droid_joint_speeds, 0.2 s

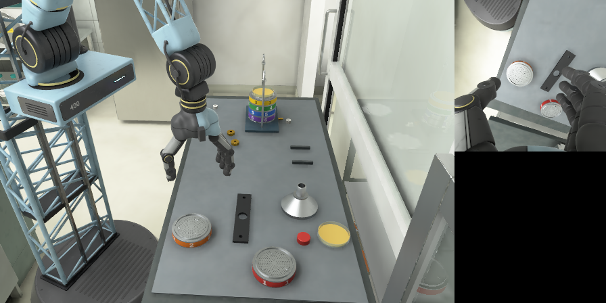R joints 7 27 -1 122 1 31 -54, 590 -78 188, 0 0 -100, 70 71 0, 117, tips 0 -71 176, 30 69 178, 0 69 178, -30 69 178. Torso joints 652. Base. Camera 1009 -757 787, -36 74 -57, 90 43 -1

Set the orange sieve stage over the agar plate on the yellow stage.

[0.32, 0.37, 0.02, -0.09, 0.00, -0.28, -0.30, 0.23, 0.000, 0.000, 0.000, 0.000, 0.000, 0.000, 0.000, 0.000, 0.000, 0.000, 0.000, 0.000, 0.000, 0.000, 0.000, 0.00]
